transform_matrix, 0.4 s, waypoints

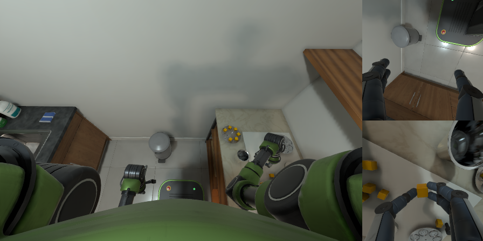R 310 -519 909, 5 3 -100, 84 53 6, 17, tips 0 -18 145, 12 17 146, -12 16 146. L 172 231 923, 28 9 -96, -96 -6 -28, 126, tips 0 75 145, 12 -74 147, -12 -74 147. Base. Camera 97 1 1791, 50 1 -87, 3 -100 0
right matrix: -0.535 0.844 0.046 0.310 0.845 0.534 0.033 -0.519 0.003 0.057 -0.998 0.909; gripper: 0.017; thumb: 0.000 -0.018 0.145; index: 0.012 0.017 0.146; middle: -0.012 0.016 0.146
left matrix: 0.088 -0.957 0.276 0.172 -0.994 -0.065 0.092 0.231 -0.070 -0.282 -0.957 0.923; gripper: 0.126; thumb: 0.000 0.075 0.145; index: 0.012 -0.074 0.147; middle: -0.012 -0.074 0.147
base: 0.000 0.000 0.000

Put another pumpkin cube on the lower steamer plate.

right matrix: -0.875 0.483 0.033 0.444 0.484 0.874 0.042 -0.421 -0.009 0.053 -0.999 0.914; gripper: 0.003; thumb: 0.000 -0.009 0.142; index: 0.012 0.009 0.144; middle: -0.012 0.009 0.144
left matrix: 0.088 -0.957 0.275 0.173 -0.994 -0.065 0.091 0.231 -0.070 -0.281 -0.957 0.923
